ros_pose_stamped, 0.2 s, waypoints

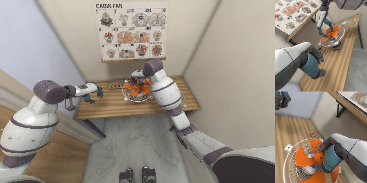R 641 -51 189, 0 -2 -100, 78 62 -1, 49, tips 22 22 153, 34 92 154, 9 92 155. L 513 237 225, 14 1 -99, -75 65 -10, 30, tips 21 -33 154, 34 -83 155, 9 -83 154. Base. Head -5 51. Camera 142 -7 731, 62 -6 -78, -9 -100 0
right_pose: {position: {x: 0.6405, y: -0.0508, z: 0.1892}, orientation: {x: 0.435, y: 0.900, z: -0.010, w: 0.004}}
right_gripper: {position: 0.0495}
right_thumb: {thumb_x: 0.0223, thumb_y: 0.0219, thumb_z: 0.1534}
right_index: {index_x: 0.0340, index_y: 0.0916, index_z: 0.1544}
right_middle: {middle_x: 0.0085, middle_y: 0.0919, middle_z: 0.1545}
left_pose: {position: {x: 0.5131, y: 0.2369, z: 0.2249}, orientation: {x: -0.417, y: 0.906, z: -0.026, w: 0.065}}
left_gripper: {position: 0.0301}
left_thumb: {thumb_x: 0.0214, thumb_y: -0.0329, thumb_z: 0.1536}
left_index: {index_x: 0.0339, index_y: -0.0834, index_z: 0.1546}
left_middle: {middle_x: 0.0090, middle_y: -0.0833, middle_z: 0.1544}
base: {forward: 0.0000, left: 0.0000, turn_left: 0.000}
head: {pan: -0.090, tilt: 0.894}

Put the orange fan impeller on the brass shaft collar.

right_pose: {position: {x: 0.6394, y: -0.0535, z: 0.1887}, orientation: {x: 0.435, y: 0.900, z: -0.010, w: 0.004}}
right_gripper: {position: 0.0347}
right_thumb: {thumb_x: 0.0235, thumb_y: 0.0371, thumb_z: 0.1513}
right_index: {index_x: 0.0335, index_y: 0.0856, index_z: 0.1534}
right_middle: {middle_x: 0.0092, middle_y: 0.0851, middle_z: 0.1531}
left_pose: {position: {x: 0.5131, y: 0.2370, z: 0.2248}, orientation: {x: -0.417, y: 0.906, z: -0.026, w: 0.064}}
left_gripper: {position: 0.0306}
left_thumb: {thumb_x: 0.0214, thumb_y: -0.0330, thumb_z: 0.1536}
left_index: {index_x: 0.0339, index_y: -0.0838, index_z: 0.1546}
left_middle: {middle_x: 0.0089, middle_y: -0.0834, middle_z: 0.1543}
base: {forward: -0.0001, left: -0.0001, turn_left: 0.000}
head: {pan: -0.089, tilt: 0.894}
